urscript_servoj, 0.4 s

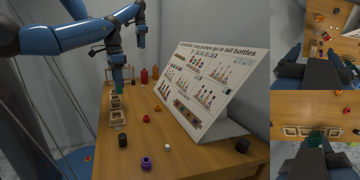R joints -37 -2 102 -1 -100 24, 353 -12 123, 0 -1 -100, 23 -97 1, 43. L joints 12 21 93 0 -114 -12, 538 314 240, 0 0 -100, 0 -100 0, 94. Torso joints 783. Base. Camera 341 -562 315, 14 91 -40, 98 -18 -5
servoj([-0.6475, -0.0420, 1.7861, -0.0108, -1.7492, 0.4153]) # right
rq_move(139) # right
servoj([0.2119, 0.3640, 1.6306, -0.0007, -1.9949, -0.2121]) # left
rq_move(0) # left
set_torso([0.783])
set_base([0.000, 0.000, 0.0000])

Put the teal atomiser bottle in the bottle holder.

servoj([-0.7831, -0.0027, 1.6601, 0.0008, -1.6601, 0.7746]) # right
rq_move(165) # right
set_base([0.000, 0.000, 0.0002])
